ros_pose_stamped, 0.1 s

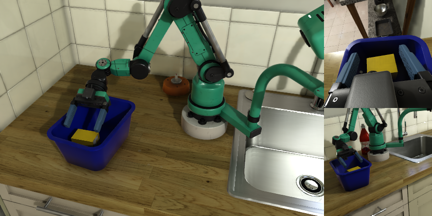R 363 -49 124, 65 62 -44, 69 -72 -1, 71. Camera 504 546 587, -44 -69 -58, -84 53 0
pose: {position: {x: 0.3628, y: -0.0489, z: 0.1236}, orientation: {x: -0.789, y: -0.315, z: -0.488, w: 0.200}}
gripper: {position: 0.0706}

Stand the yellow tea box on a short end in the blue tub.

pose: {position: {x: 0.3576, y: -0.0530, z: 0.1663}, orientation: {x: -0.788, y: -0.315, z: -0.490, w: 0.198}}
